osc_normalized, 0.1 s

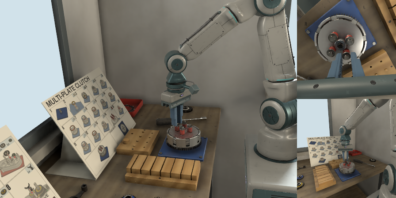R 422 66 930, 0 0 -100, 50 87 0, 18. Base. Camera 230 1056 1402, 27 -90 -35, -96 -26 -6

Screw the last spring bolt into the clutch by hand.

[0.000, 0.000, 0.000, -0.001, 0.000, 0.042, 0.68, 0.000, 0.000, 0.000]
